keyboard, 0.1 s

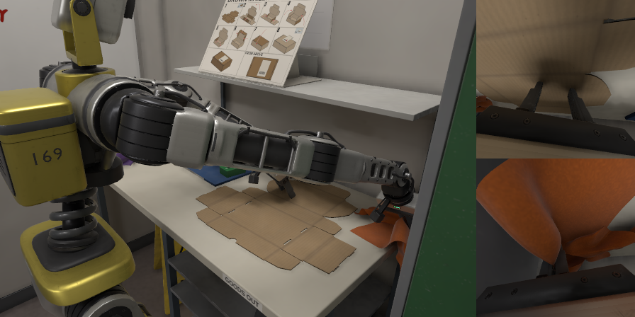R 466 518 774, 48 84 23, -63 15 76, 2. L 163 532 997, 45 87 20, -41 0 91, 50. Base. Camera 550, 0 39 92, 100 0 0

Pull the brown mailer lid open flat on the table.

R> x1 L> a9 s6
